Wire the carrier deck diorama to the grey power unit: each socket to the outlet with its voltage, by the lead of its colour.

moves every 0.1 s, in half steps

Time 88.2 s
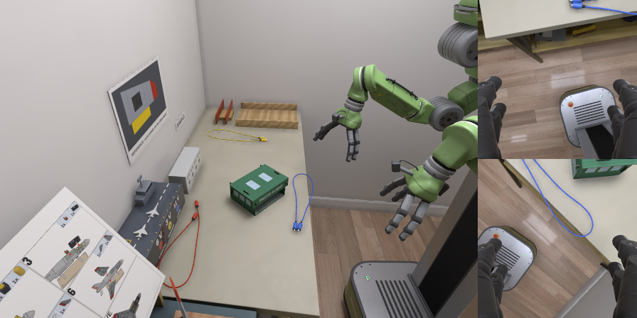C535 R584635465475596493440490580126t518426647i518574647m482574647r482426647e670606468 L599635382466594507532505595126t518574647i518426647m482426647r482574647e684618366

hold
B502501501
B509502503
R500500500 L500500500 B518504505
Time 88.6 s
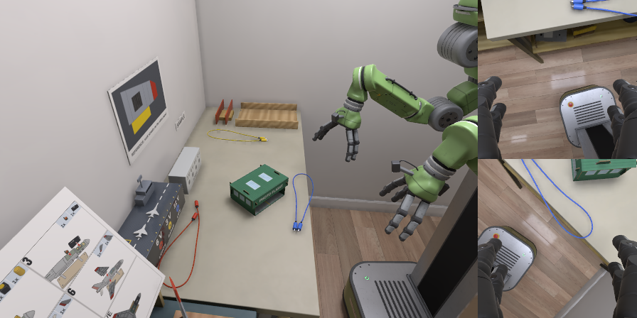C535 R582635464474596493440490579126t518426647i518574647m482574647r482426647e669606468 L598635382465594506531505595126t518574647i518426647m482426647r482574647e683618365

B527506508
B536509511
B543510513
B549512515
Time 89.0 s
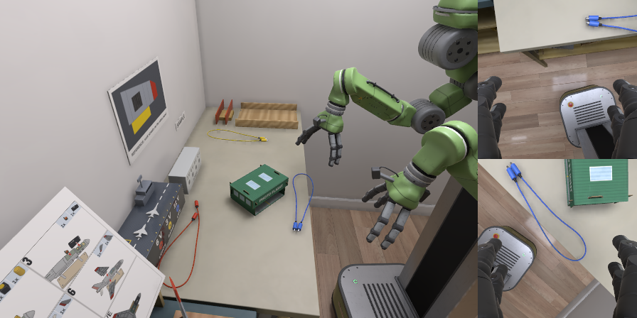C535 R564635457475596492437490577126t518426647i518574647m482574647r482426647e652606464 L582635375465594505528505596126t518574647i518426647m482426647r482574647e670618362

B553513517
B557514518
B559514518
B560515518
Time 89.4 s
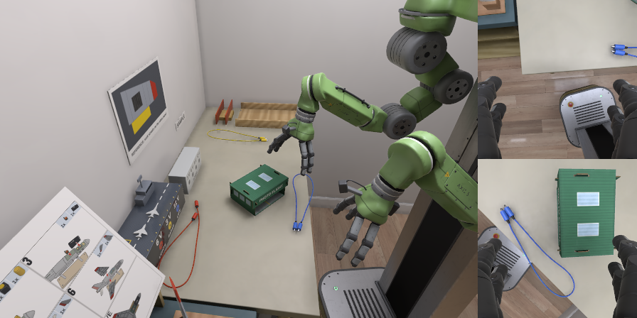C535 R537635444475596491433490574126t518426647i518574647m482574647r482426647e626606456 L560635364465594503523505597126t518574647i518426647m482426647r482574647e648618356

L499500498 B560515519
B558514518
R502498499 B555513517
B550512516
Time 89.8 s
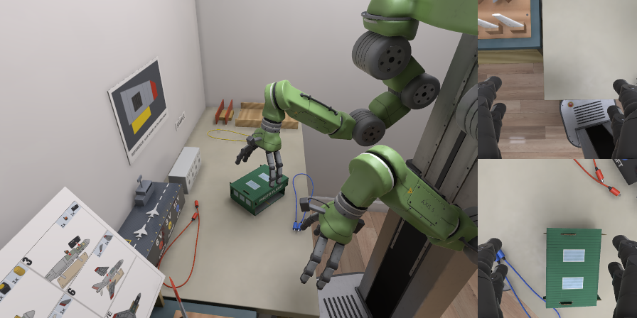C535 R510636430476597489429490570126t518426647i518574647m482574647r482426647e598606447 L537635351465594502517505598126t518574647i518426647m482426647r482574647e626618348

B545511514
B538509512
B530507509
B522505507
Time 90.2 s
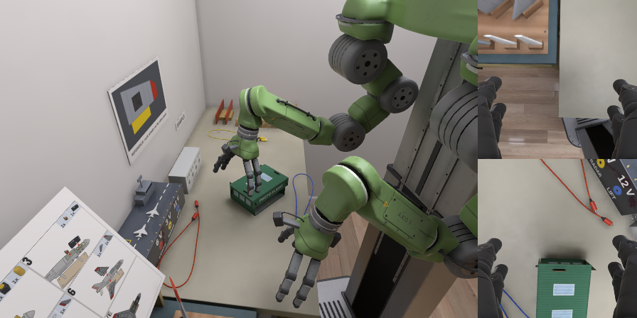C535 R494635421477597489427490568126t518426647i518574647m482574647r482426647e580606440 L524635342465594501514505599126t518574647i518426647m482426647r482574647e612618342

B513503504
hold
hold
B500500500
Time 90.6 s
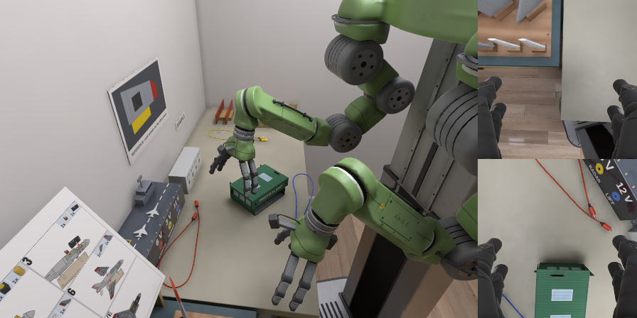C535 R493635420476596488427490567126t518426647i518574647m482574647r482426647e577606439 L523635342465594500514505599126t518574647i518426647m482426647r482574647e610618341

hold
hold
hold
hold
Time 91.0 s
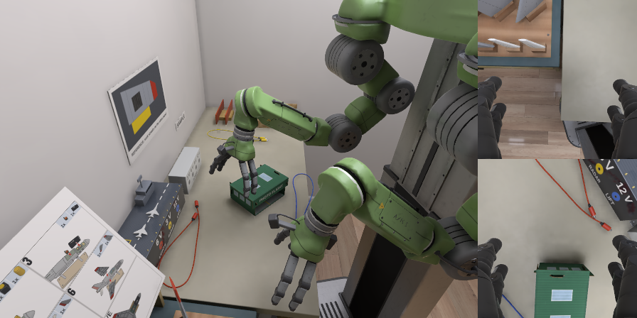C535 R492635420476597488427490567126t518426647i518574647m482574647r482426647e576606439 L522635341465594500514505599126t518574647i518426647m482426647r482574647e609618341

hold
hold
hold
hold
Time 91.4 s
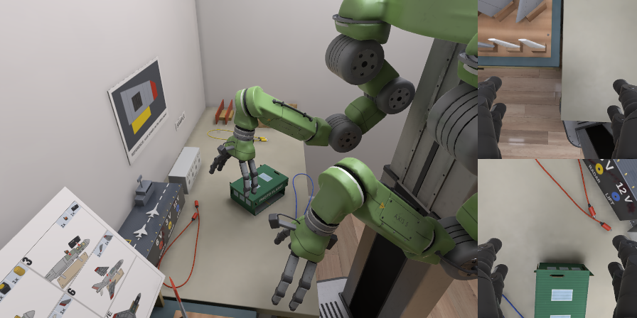C535 R492635420476596488427490567126t518426647i518574647m482574647r482426647e576606439 L523635341465594500514505599126t518574647i518426647m482426647r482574647e609618341

R492508499t500501500i500499500m500499500r500501500
R483516498t500507500i500494500m500494500r500506500
R483516498500498500500t500512500i500488500m500488500r500512500
R486514499502498499500t500511500i500489500m500489500r500511500
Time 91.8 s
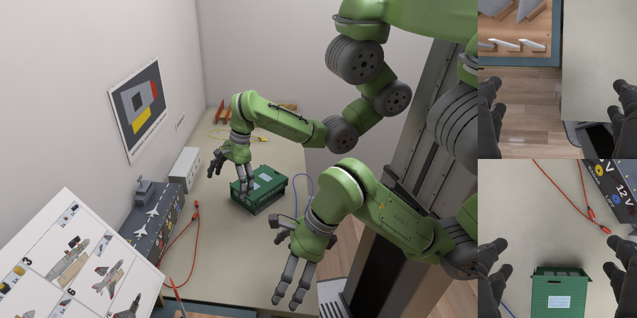C535 R489638419477597488426490567113t518436647i518565647m482565647r482435647e574607438 L523635341465594500514505599126t518574647i518426647m482426647r482574647e609618341

R479520497503494497500t500509499i500490499m500490499r500510499
R471530496505490496500t500506500i500489500m500489500r500511500
R465538495506486495500t500505500i500489500m500489500r500511500
R459540495508484494500t500505500i500488500m500488500r500512500
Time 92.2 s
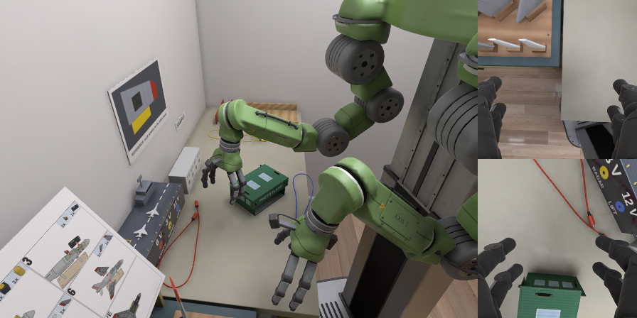C535 R483645418482598491420491560092t518444647i518552647m482552647r482448647e567609437 L523635341465594500514505599126t518574647i518426647m482426647r482574647e609618341

R458542493510480490500t500507500i500490499m500490499r500510499
R458544493510476490500t500508500i500496500m500496500r500504500
R458544493510476490500t500508500i500497499m500497499r500503499
R459544495510476490500t500499500i500494499m500494499r500506499
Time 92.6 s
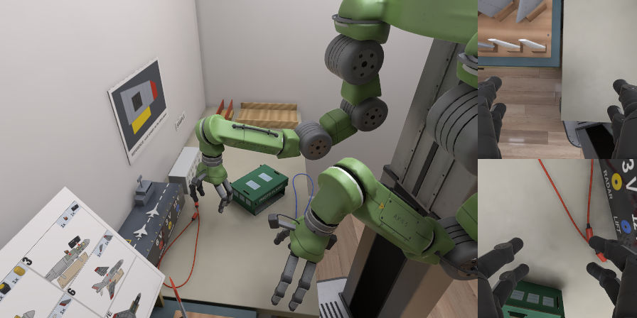C535 R473655417492600496411495545075t518453647i518544646m482544646r482456646e554609434 L523635341465594500514505599126t518574647i518426647m482426647r482574647e609618341

R459544495508476491500t500508500i500479497m500479497r500521497
R462542495506480492500t500502500i500501500m500501500r500499500
R465538495505484493500t500504500i500499501m500499501r500501501
R468534495503488495500t500500499i500510501m500510501r500490501
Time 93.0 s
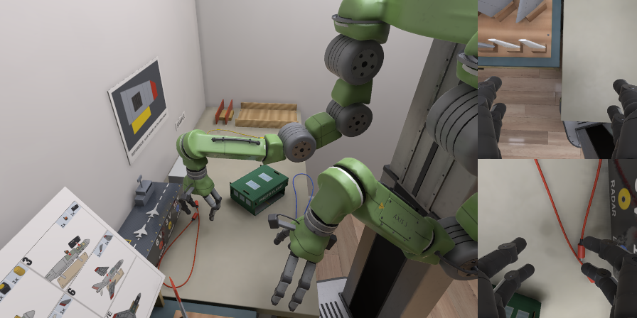C535 R465665416499600500405500531066t518456647i518538646m482538646r482462646e542609432 L523635341465594500514505599126t518574647i518426647m482426647r482574647e609618341

R475528497
R482520500500496500500
R487514500
R489510499
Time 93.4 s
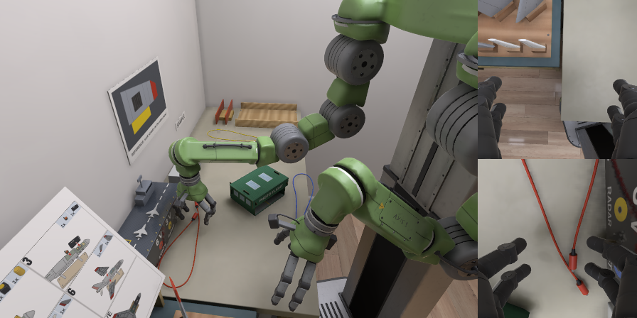C535 R460669416501600500404501529070t518456646i518543646m482543646r482457646e536609431 L523635341465594500514505599126t518574647i518426647m482426647r482574647e609618341

R494506499i500501500m500501500r500499500
hold
hold
hold
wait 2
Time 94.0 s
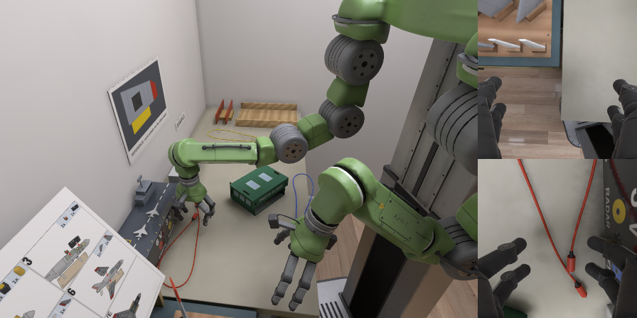C535 R460670416500600500404500529071t518457646i518543646m482543646r482457646e535609431 L523635341465594500514505599126t518574647i518426647m482426647r482574647e609618341

R503496500
hold
hold
hold
R506508508
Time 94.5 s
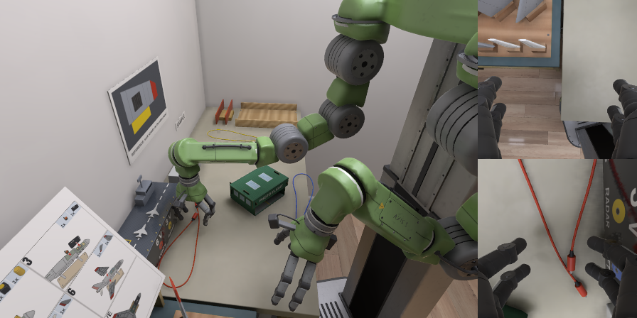C535 R460670416500600500404500529071t518456646i518543646m482543646r482457646e536609431 L523635341465594500514505599126t518574647i518426647m482426647r482574647e609618341

R511516514500502500500
R511524514
R508528509
R504526505
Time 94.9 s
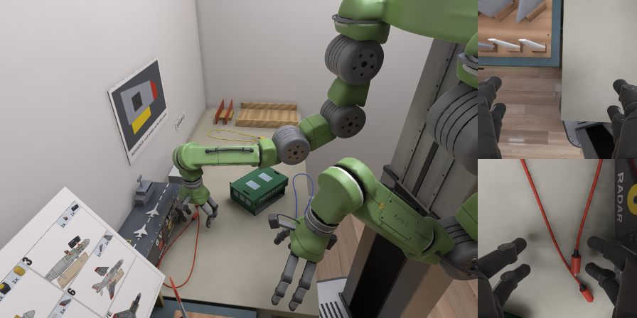C535 R462675418500600500404500530071t518456646i518543646m482543646r482457646e537611432 L523635341465594500514505599126t518574647i518426647m482426647r482574647e609618341

R504520502
R510510497
R521502494e518512500
R525498493e523512499
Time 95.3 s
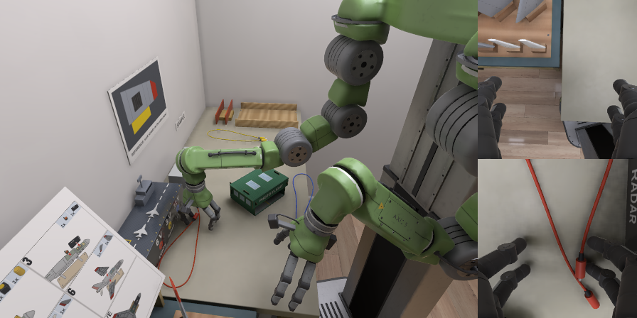C535 R464677417500600500405500530071t518456646i518543646m482544646r482457646e540613432 L522635341465594500514505599126t518574647i518426647m482426647r482574647e609618341

R525500493e520508499
Re510502500
R503500500
hold
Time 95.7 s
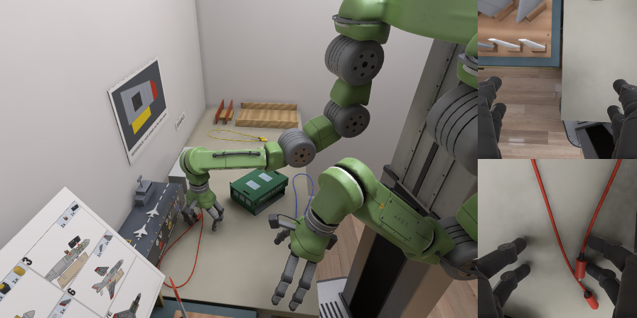C535 R466677417500600500404500530071t518456646i518543646m482544646r482457646e542614432 L523635341465594500514505599126t518574647i518426647m482426647r482574647e609618341

R498500501
hold
hold
R497500503500502500500t500502498i500499498m500498498r500501498
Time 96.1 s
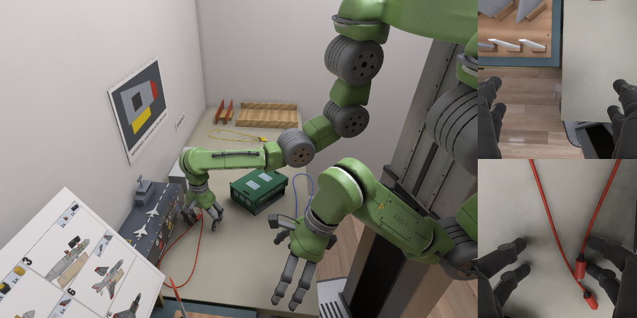C535 R466678417500600500405500530071t518457646i518543646m482544646r482457646e542614432 L523635341465594500514505599126t518574647i518426647m482426647r482574647e609618341

R491502502500504500500t500505493i500495493m500495493r500505493
R488506502500504500500m500495493
R491508502500504500500t500505493i500496493m500496493r500504493
R494508502t500503495i500496493m500496493r500504493
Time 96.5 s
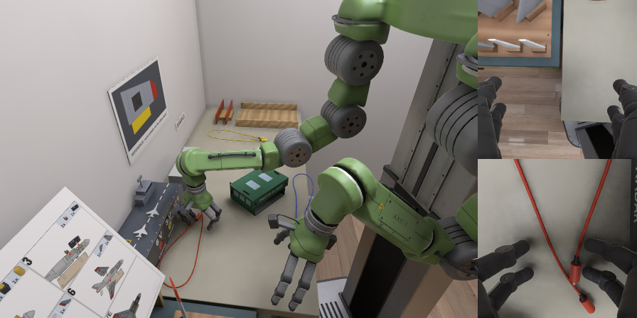C535 R464679417501600500406501533058t518463638i518537638m482537638r482463638e539614432 L522635341465594500514505599126t518574647i518426647m482426647r482574647e609618341

R497508503i500496493m500495493r500504493
R497508503t500501498i500495494m500495494r500505494
R494508502t500502498i500495497m500495497r500505497
R494506502t500503496i500495498m500495498r500505498
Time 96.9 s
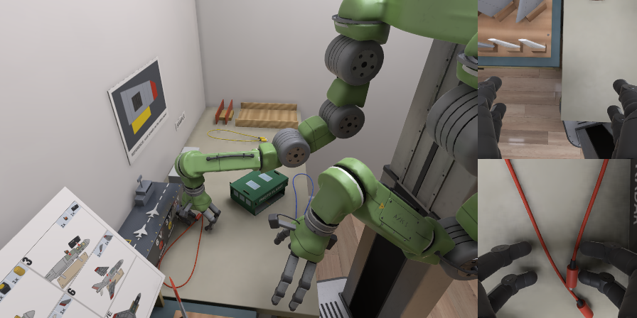C535 R462681418500600500406500533050t518465634i518531631m482531631r482469631e538614432 L523635341465594500514505599126t518574647i518426647m482426647r482574647e609618341

R497504503t500504496i500496499r500504499
R497502503t500504498i500495500m500495500r500505500
R494500502t500504499i500495500m500495500r500505500
Ri500495500m500495500r500505500
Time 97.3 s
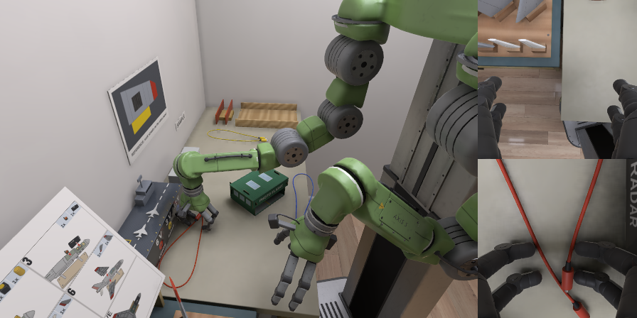C535 R461682418501600500406501533039t518470631i518525631m482525631r482475631e537614432 L523635341465594500514505599126t518574647i518426647m482426647r482574647e609618341

R497498503t500503500i500495500m500495500r500505500
R495498504t500506500i500495500m500495500r500505500
R494498502i500495500m500495500r500505500
R494500502t500505500i500495500m500495500r500505500
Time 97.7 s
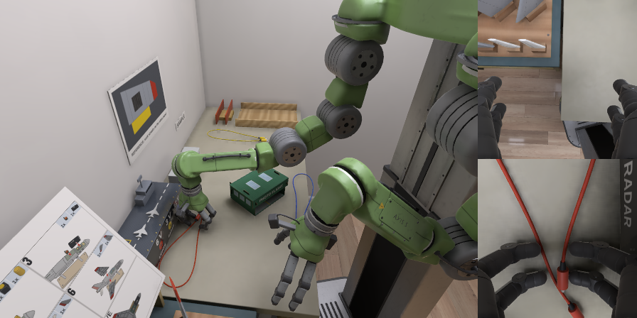C535 R460682419500600500405500533029t518475631i518520631m482520630r482480631e535613432 L523635341465594500514505599126t518574647i518426647m482426647r482574647e609618341

R497500503t500504500i500495500m500495500r500505500
R497500503t500504500i500495500m500495500r500505500
R497500503t500504500i500495500m500495500r500505500
Rt500505500i500495500m500495500r500505500
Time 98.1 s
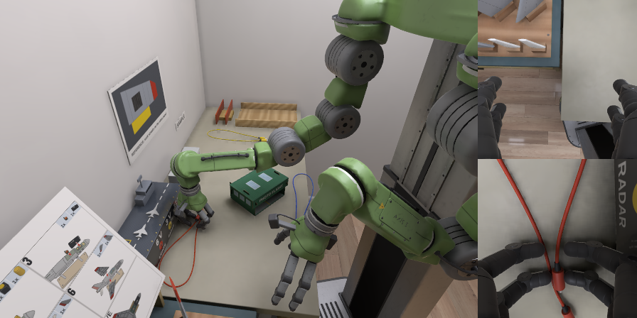C535 R459682419501600500406501533017t518481631i518514631m482514631r482486631e534613432 L523635341465594500514505599126t518574647i518426647m482426647r482574647e609618341

Rt500505500i500495500m500495500r500505500
Rt500505500i500495500m500501500r500501500
Rt500505500i500495500m500501500
Rt500505500i500495500
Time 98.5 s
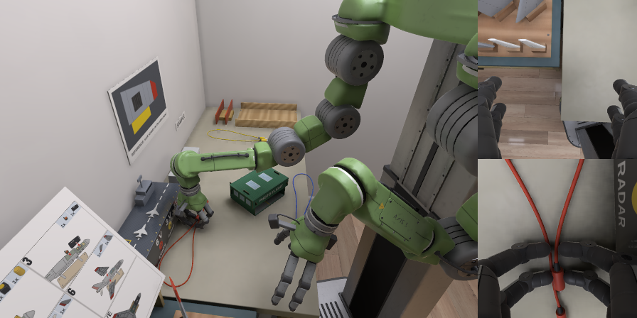C535 R459682419500600500406500533006t518487631i518508631m482514631r482487631e534613432 L523635341465594500514505599126t518574647i518426647m482426647r482574647e609618341

Rt500505500i500495500
Rt500505500i500495500
Rt500504500i500494500
Rt500500499i500498499m500498499r500502499
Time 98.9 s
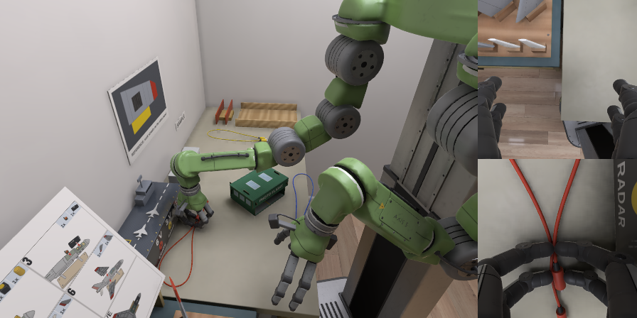C535 R459682419500600500405500533000t518489632i518505632m482514631r482487631e534613432 L523635341465594500514505599126t518574647i518426647m482426647r482574647e609618341

Rt500507495i500489492m500488494r500512494
Rt500513490i500480484m500479487r500521487
Rt500518488i500475479m500475482r500525482
R503496500i500476480
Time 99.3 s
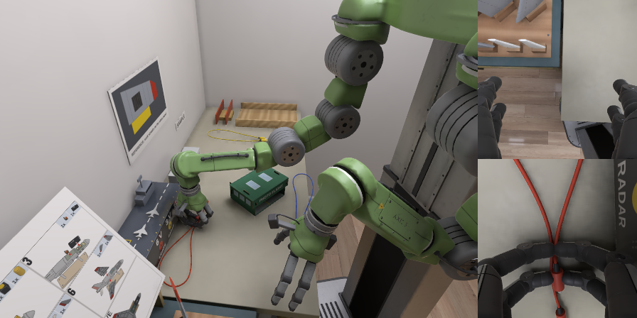C535 R459682419501600500406501533000t518492630i518504630m482512630r482488630e534613432 L522635341465594500514505599126t518574647i518426647m482426647r482574647e609618341

R510490500m500476483
R517480499r500526482
R532464495501488504500i500475480
R546448493502472509500
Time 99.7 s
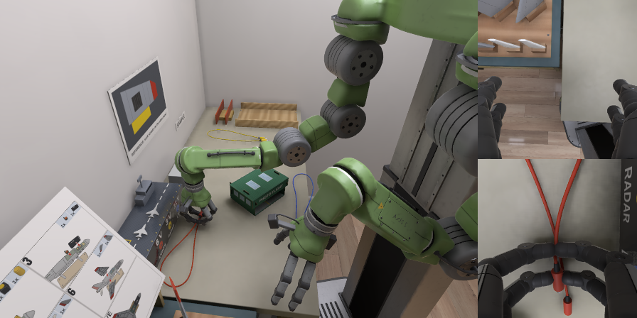C535 R462678419499600500404499529000t518492630i518504630m482512630r482488630e539613432 L522635341465594500514505599126t518574647i518426647m482426647r482574647e609618341

R553448492503452513500
R553452492506436516500
R550456495508428516500
R549458496511426517500e571522511 Le500498500
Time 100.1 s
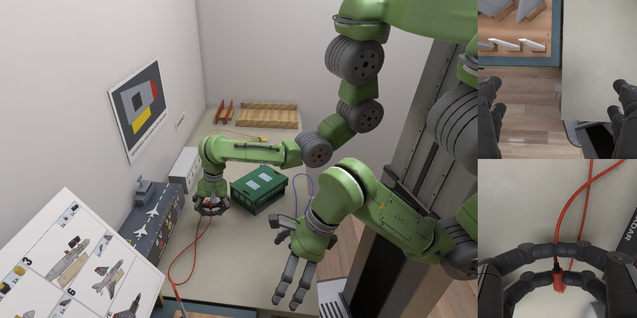C535 R474666417485599501403485479000t518492630i518504630m482512630r482488630e555616434 L523635341465594500514505599126t518574647i518426647m482426647r482574647e609618341

R547460498514426517500
R546462499515428519500
R544460500518428519500
R544460500521430516500
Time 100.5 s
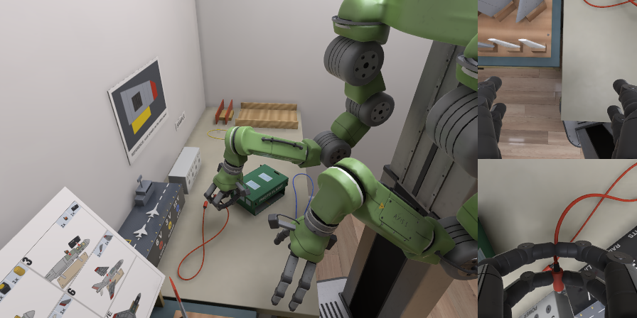C535 R483657417470595501431479431000t518492630i518504630m482512630r482488630e571620437 L523635341465594500514505599126t518574647i518426647m482426647r482574647e609618341

R542460497523430515500
R539460497524430517500
R538454490522432518500
R533446478521440519500
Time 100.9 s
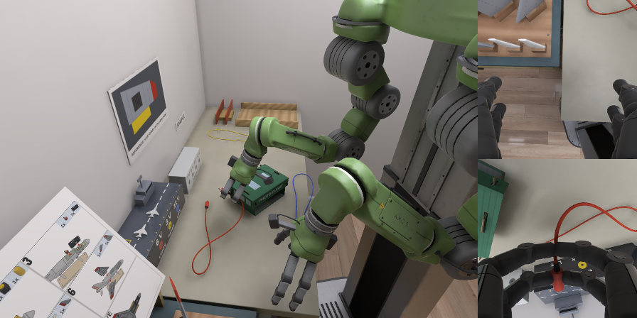C535 R491647415457590498477487404000t518492630i518504630m482512630r482488630e583621441 L523635341465594500514505599126t518574647i518426647m482426647r482574647e609618341

R516446453510462518500
R494454430497484515500
R465478420491494508500
R441508422492498499500
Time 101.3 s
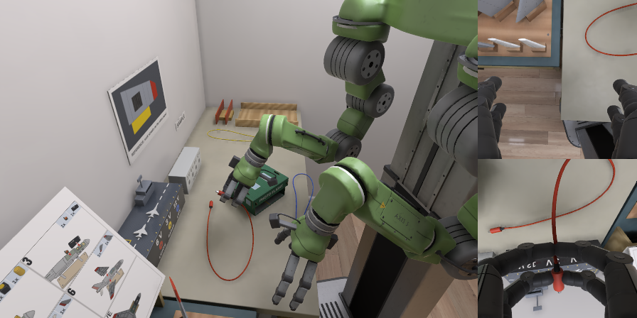C535 R487640400450586491491485402000t518492630i518504630m482512630r482488630e580620441 L523635341465594500514505599126t518574647i518426647m482426647r482574647e609618341

R427534433496500483500
R424552446503500469500
R424562461507500461500
R426570473507500458500
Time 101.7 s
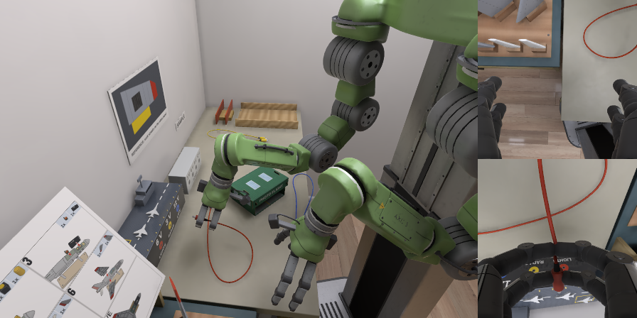C535 R472652389472596494488491401000t518492630i518504630m482512630r482488630e557617429 L523635341465594500514505599126t518574647i518426647m482426647r482574647e609618341

R426576483509500457500
R427578490508500460500
R435572494506502469500
R445566496503502482500
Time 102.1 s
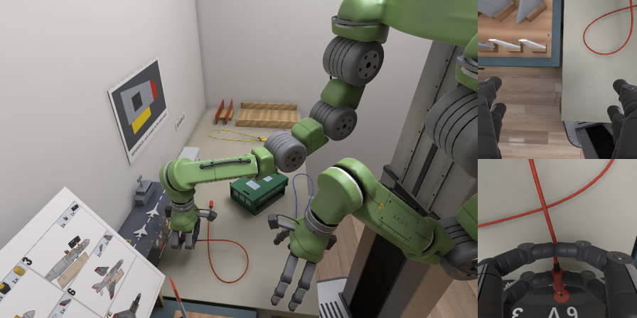C535 R458669386498600500487500401000t518492630i518504630m482512630r482488630e531609419 L522635341465594500514505599126t518574647i518426647m482426647r482574647e609618341

R462548498501500492500
R478530502
R491514505
hold
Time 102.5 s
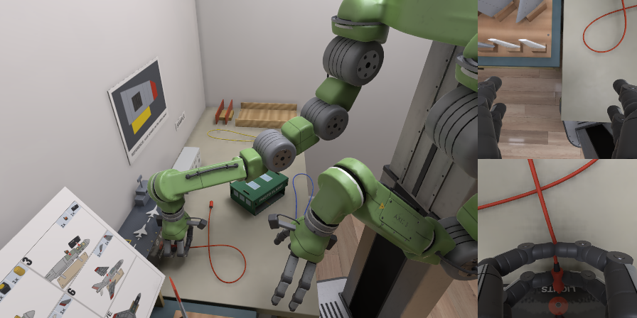C535 R453674386501600501487501401000t518492630i518504630m482512630r482488630e523606416 L523635341465594500514505599126t518574647i518426647m482426647r482574647e610618341

hold
hold
R486498501500506500500
R471496503500510500500
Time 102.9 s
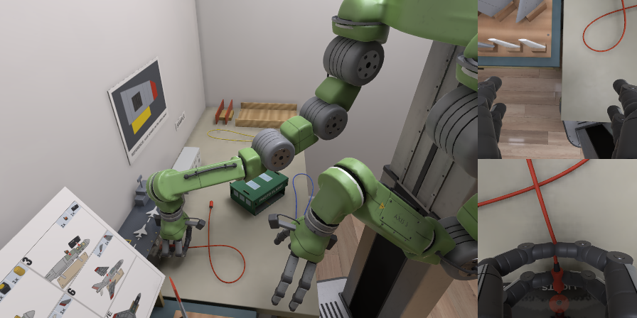C535 R451674386500600500484500401000t518492630i518504630m482512630r482488630e522605416 L523635341465594500514505599126t518574647i518426647m482426647r482574647e609618341

R473494504
R483498504
R487498503
R484496503m500475483
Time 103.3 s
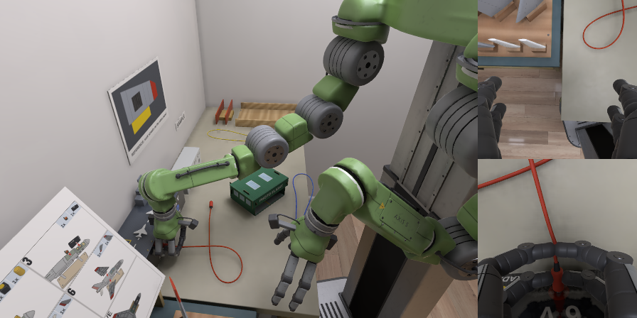C535 R447674386501600501483501402000t518492630i518504630m482511630r482488630e518602415 L523635341465594500514505599126t518574647i518426647m482426647r482574647e609618341

R481496502498502501500
R478496505
R478496505
R478496505
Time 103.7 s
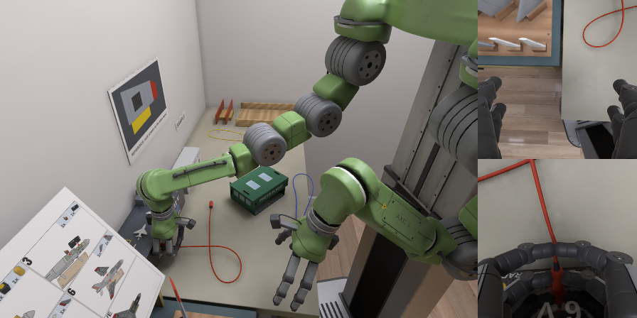C535 R446674387501600500482500402000t518492630i518504630m482511630r482488630e515600415 L524635341465594500514505599126t518574647i518426647m482426647r482574647e609618341

hold
hold
R488498502
R498498501
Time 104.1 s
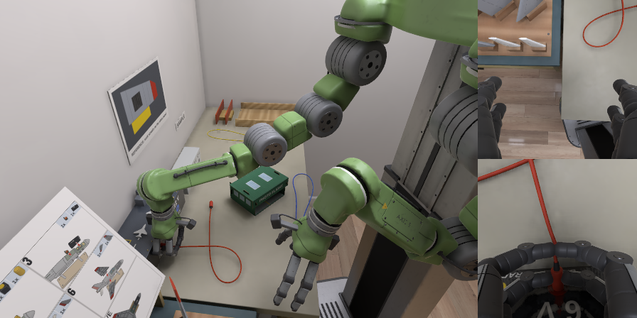C535 R446674387500600500482500402000t518492630i518504630m482511630r482488630e516600415 L524635341465594500514505599126t518574647i518426647m482426647r482574647e609618341

R501500502500500500500m500476482
R504500502
hold
hold
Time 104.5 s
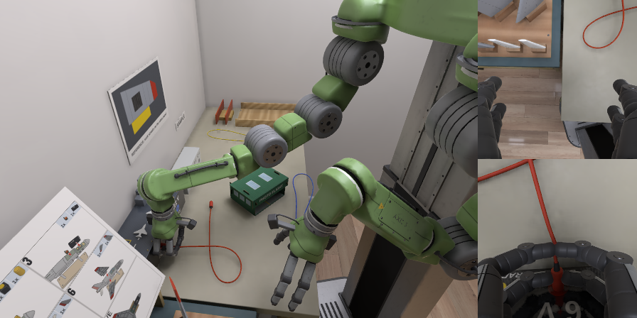C535 R446674387500600500482500402000t518492630i518504630m482511630r482488630e517602415 L522635341465594500514505599126t518574647i518426647m482426647r482574647e609618341

R501500502i500476481m500476483
R498500501t500510492i500484487m500483488r500519487
Rt500498498i500501496m500496496r500505496
Rt500490501i500514500m500507500r500494500
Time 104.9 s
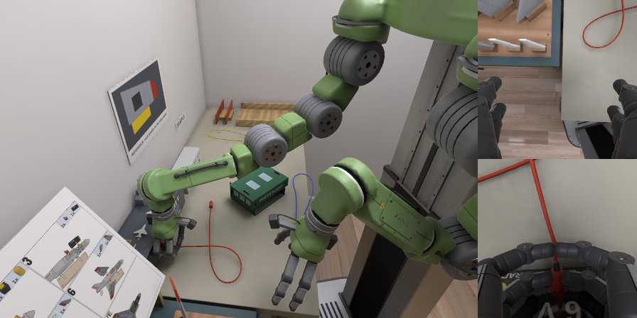C535 R446674387500600500482500402000t518491629i518505629m482512629r482488630e517601415 L523635341465594500514505599126t518574647i518426647m482426647r482574647e609618341

Rt500488502i500517501m500509501r500492501
Rt500489502i500516502m500509502r500491501
Rt500496500i500507501m500505501r500495500
Ri500501500m500501500r500499500
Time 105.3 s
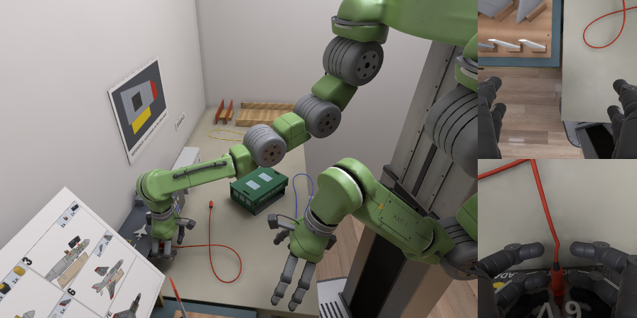C535 R445674387500600500482500402026t518479631i518521631m482520631r482480630e516601415 L522635341465594500514505599126t518574647i518426647m482426647r482574647e609618341

Rt500501500
Rt500501500
hold
R501498502t500495500i500505500m500505500r500494500
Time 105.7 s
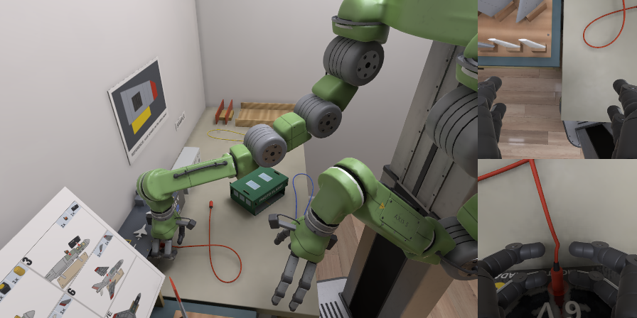C535 R446674387500600500482500402024t518480631i518520630m482520631r482480631e517601415 L523635341465594500514505599126t518574647i518426647m482426647r482574647e609618341

R501494502t500493500i500507500m500507500r500493500
R503488500
R504482502
R506476501
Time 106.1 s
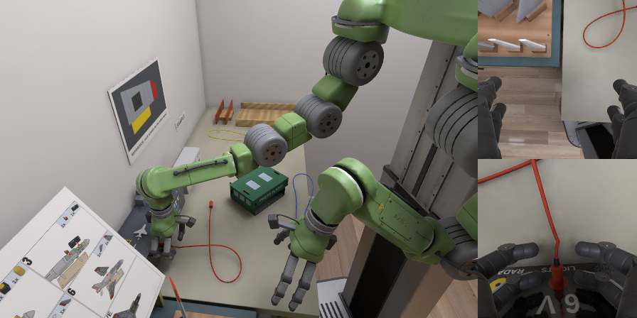C535 R446671387500600500482500402037t518473631i518527630m482527631r482474631e517601415 L523635341465594500514505599126t518574647i518426647m482426647r482574647e609618341

R507472499
R511470501
R515474503
R529472510500504500500e523518509 Le497498500
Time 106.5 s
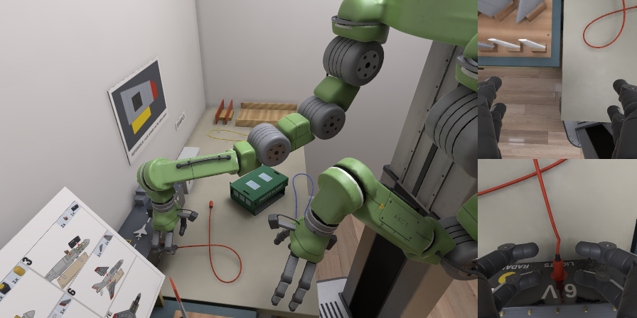C535 R448666387500600500481500402038t518473631i518527630m482527631r482473631e519601416 L523635341465594500514505599126t518574647i518426647m482426647r482574647e609618341

R546460524500514500500e541526518
R554458544500532500500
R555464564499556498500
R549478579500572497500
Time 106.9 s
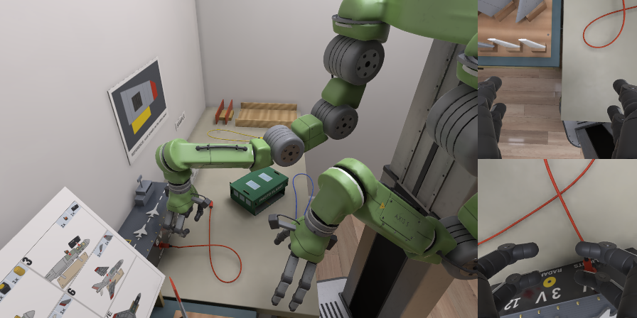C535 R459658397499600500453499412038t518473631i518527630m482527631r482473631e530606422 L523635341465594500514505599126t518574647i518426647m482426647r482574647e610617341

R540490586500578497500
R532502590500580497500
R528512591502580499500
R525526591502580499500
